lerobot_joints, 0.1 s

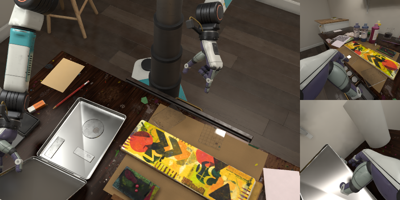R joints 15 48 -36 38 56 18 107, 512 -615 94, 91 29 -28, 22 -94 -28, 65, tips 15 7 122, 21 88 123, 4 87 123, -12 87 119, -28 89 104. L joints -16 19 -38 119 -22 -53 86, 330 6 122, 21 -53 -82, -92 -40 2, 58, tips 15 5 122, 16 -99 120, 6 -37 87, -8 -31 78, -19 -32 70. Torso joints 565. Camera 910 -291 896, -57 13 -81, 23 97 0
{"right_j1.pos": 15.3, "right_j2.pos": 48.0, "right_j3.pos": -36.1, "right_j4.pos": 38.2, "right_j5.pos": 55.9, "right_j6.pos": 17.8, "right_j7.pos": 107.0, "right_grip.pos": 70, "right_thumb_x.pos": 15.4, "right_thumb_y.pos": 7.2, "right_thumb_z.pos": 122.1, "right_index_x.pos": 21.0, "right_index_y.pos": 87.5, "right_index_z.pos": 123.0, "right_middle_x.pos": 4.1, "right_middle_y.pos": 87.0, "right_middle_z.pos": 122.9, "right_ring_x.pos": -12.2, "right_ring_y.pos": 87.3, "right_ring_z.pos": 119.2, "right_little_x.pos": -28.0, "right_little_y.pos": 89.4, "right_little_z.pos": 104.2, "left_j1.pos": -16.4, "left_j2.pos": 18.8, "left_j3.pos": -37.9, "left_j4.pos": 119.3, "left_j5.pos": -21.7, "left_j6.pos": -52.5, "left_j7.pos": 85.5, "left_grip.pos": 62, "left_thumb_x.pos": 15.5, "left_thumb_y.pos": 5.3, "left_thumb_z.pos": 122.2, "left_index_x.pos": 15.6, "left_index_y.pos": -99.1, "left_index_z.pos": 119.9, "left_middle_x.pos": 6.1, "left_middle_y.pos": -36.6, "left_middle_z.pos": 86.6, "left_ring_x.pos": -8.2, "left_ring_y.pos": -30.9, "left_ring_z.pos": 77.7, "left_little_x.pos": -18.6, "left_little_y.pos": -32.5, "left_little_z.pos": 70.3, "t1.pos": 564.8}

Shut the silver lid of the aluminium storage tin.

{"right_j1.pos": 15.5, "right_j2.pos": 46.2, "right_j3.pos": -33.0, "right_j4.pos": 39.1, "right_j5.pos": 56.7, "right_j6.pos": 15.6, "right_j7.pos": 102.6, "right_grip.pos": 63, "right_thumb_x.pos": 15.3, "right_thumb_y.pos": 10.1, "right_thumb_z.pos": 122.1, "right_index_x.pos": 21.0, "right_index_y.pos": 83.8, "right_index_z.pos": 123.7, "right_middle_x.pos": 4.1, "right_middle_y.pos": 85.5, "right_middle_z.pos": 122.9, "right_ring_x.pos": -12.3, "right_ring_y.pos": 87.0, "right_ring_z.pos": 119.2, "right_little_x.pos": -27.9, "right_little_y.pos": 88.5, "right_little_z.pos": 105.3, "left_j1.pos": -16.5, "left_j2.pos": 18.8, "left_j3.pos": -37.9, "left_j4.pos": 119.3, "left_j5.pos": -21.7, "left_j6.pos": -52.5, "left_j7.pos": 85.6, "left_grip.pos": 62, "left_thumb_x.pos": 15.6, "left_thumb_y.pos": 5.1, "left_thumb_z.pos": 122.2, "left_index_x.pos": 15.6, "left_index_y.pos": -99.4, "left_index_z.pos": 120.2, "left_middle_x.pos": 6.1, "left_middle_y.pos": -36.6, "left_middle_z.pos": 86.7, "left_ring_x.pos": -8.3, "left_ring_y.pos": -30.8, "left_ring_z.pos": 77.4, "left_little_x.pos": -18.3, "left_little_y.pos": -32.7, "left_little_z.pos": 70.6, "t1.pos": 564.8}
